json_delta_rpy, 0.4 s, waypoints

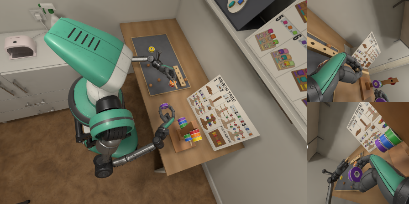R 381 -124 950, 2 100 -2, 98 -2 -20, 46, tips 15 15 124, 24 76 125, 6 77 125, -10 43 56, -22 42 51. L 504 63 954, -6 -100 3, -98 7 21, 0, tips 17 -41 123, 24 -54 125, 5 -55 124, -10 -43 56, -22 -42 51. Base. Camera 100 -411 1783, 24 37 -90, 95 -30 13

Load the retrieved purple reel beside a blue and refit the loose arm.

{"right": {"position": {"x": -29.9, "y": -139.6, "z": -1.1}, "rotation": {"roll": 2.0, "pitch": -0.2, "yaw": 1.3}, "grip": 0.33, "thumb": {"thumb_x": 0.9, "thumb_y": 13.6, "thumb_z": -1.8}, "index": {"index_x": -1.6, "index_y": -6.3, "index_z": -0.9}, "middle": {"middle_x": -0.1, "middle_y": -7.5, "middle_z": -1.8}, "ring": {"ring_x": -0.2, "ring_y": 0.3, "ring_z": -0.3}, "little": {"little_x": 0.8, "little_y": -0.9, "little_z": 0.7}}, "left": {"position": {"x": -15.4, "y": -85.8, "z": 29.3}, "rotation": {"roll": 2.0, "pitch": 0.1, "yaw": 1.0}, "thumb": {"thumb_x": 0.5, "thumb_y": -15.5, "thumb_z": -6.4}, "index": {"index_x": -2.5, "index_y": 8.5, "index_z": -3.2}, "middle": {"middle_x": 0.4, "middle_y": 8.0, "middle_z": -3.9}, "ring": {"ring_x": -0.5, "ring_y": 0.4, "ring_z": -0.4}, "little": {"little_x": 0.4, "little_y": 0.1, "little_z": 0.2}}}
